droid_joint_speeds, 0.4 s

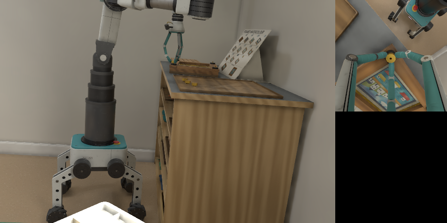R joints 90 40 -83 125 -92 95 167, 369 -69 867, 0 0 -100, -14 99 0, 20, tips 0 -18 199, 14 9 200, -13 8 200. Torso joints 269. Base. Camera -66 -1784 1016, 23 94 -23, 97 -22 8

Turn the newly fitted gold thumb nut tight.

[0.00, 0.00, 0.00, 0.00, 0.00, 0.01, -1.91, 0.85, 0.000, -0.015, 0.002, 0.014, 0.009, 0.002, -0.011, 0.010, 0.003, 0.000, 0.000, 0.000, 0.000]
